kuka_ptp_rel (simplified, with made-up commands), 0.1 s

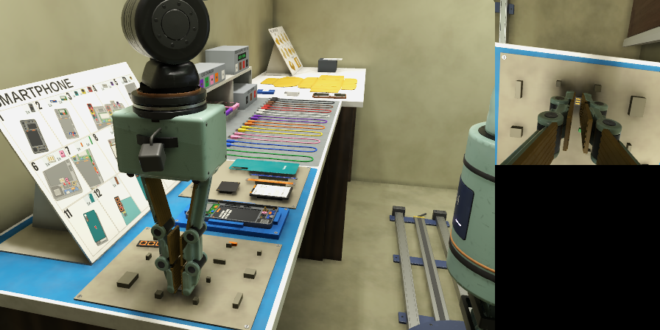R joints -42 43 106 0 31 -48, 594 507 827, 0 0 -100, 100 -1 0, 9. Torso joints 77. Camera 363 976 1181, 26 -90 -35, -96 -27 -1

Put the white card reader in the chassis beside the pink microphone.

PTP_REL {A1 0.31, A2 -0.81, A3 0.80, A4 0.00, A5 0.00, A6 -0.31}
GRIP(6.7)
